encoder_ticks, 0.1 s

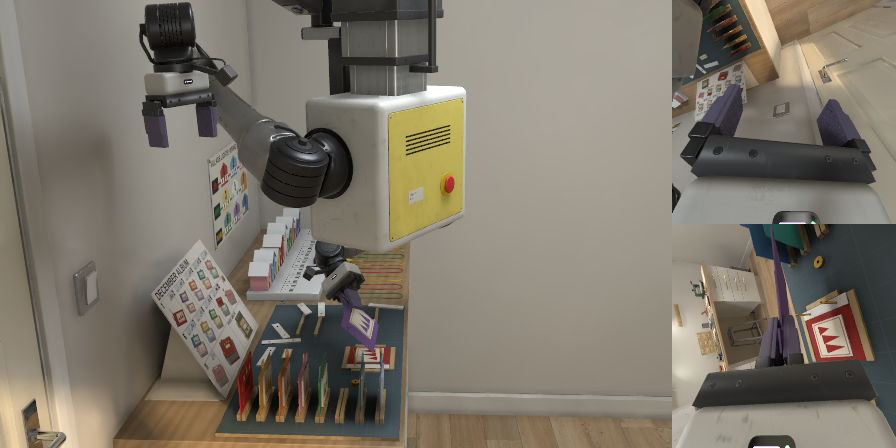R joints 29 47 -70 108 100 -86 134, 232 -165 158, -74 38 -55, 66 27 -70, 5. L joints 113 -12 46 137 36 101 40, 140 391 671, -3 -1 -100, -1 100 -1, 94. Torso joints 652. Base. Camera -829 1178 855, 61 -74 -27, -78 -63 -3
2374,2581,1251,3276,3185,1073,3574,5,3333,1908,2567,3608,2457,3195,2506,94,652,0,0,2048

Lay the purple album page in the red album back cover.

2403,2552,1225,3182,3245,982,3671,0,3333,1908,2567,3608,2457,3195,2506,94,652,0,0,2048
